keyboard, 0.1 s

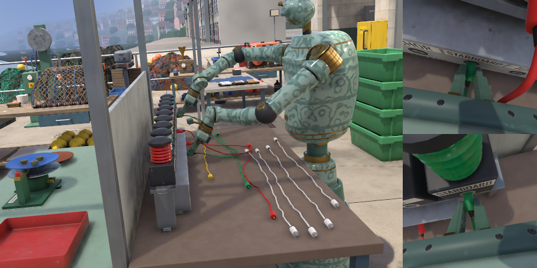R -143 430 2106, -56 83 -4, -6 1 100, 16. L -89 539 1743, -56 83 -2, -6 -2 100, 16. Base. Camera 593, -2 25 97, 100 7 0

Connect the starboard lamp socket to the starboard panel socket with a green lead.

R> d4 x16 L> d3 x16
